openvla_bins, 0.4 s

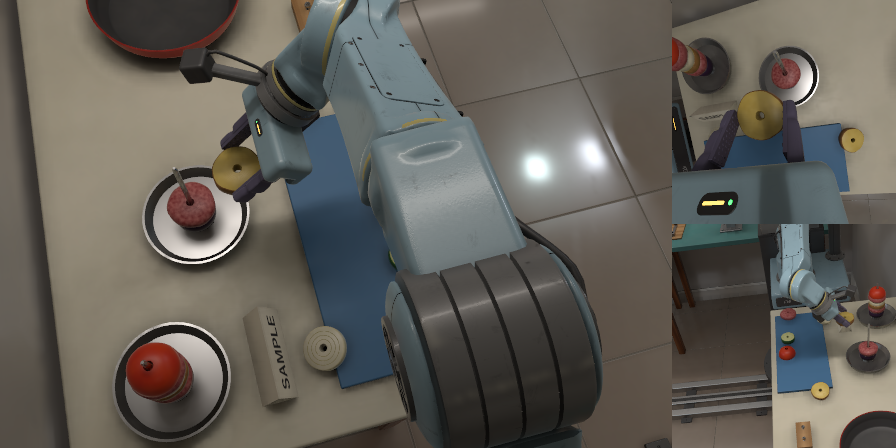R -110 -85 685, -64 43 64, -27 -90 34, 52. Camera 778, 2 -36 -93

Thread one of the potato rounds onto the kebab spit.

110 136 115 128 128 128 171
